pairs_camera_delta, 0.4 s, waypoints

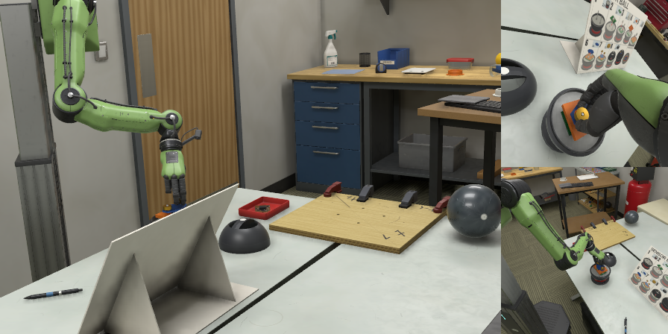R -201 91 1914, 4 95 30, 10 30 -95, 17, tips 14 30 124, 24 62 125, 6 60 124, -10 41 57. Base. Camera 1446, -5 -97 -25

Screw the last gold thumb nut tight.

position x=+1 y=-1 z=-1 rotation rx=-2.9 ry=+43.4 rz=+9.2 grip=-15 thumb thumb_x=+3 thumb_y=+13 thumb_z=-4 index index_x=-1 index_y=-5 index_z=-1 middle middle_x=+0 middle_y=-2 middle_z=+0 ring ring_x=+0 ring_y=+1 ring_z=-1 | base forward=+0 left=+0 turn_left=+0.0
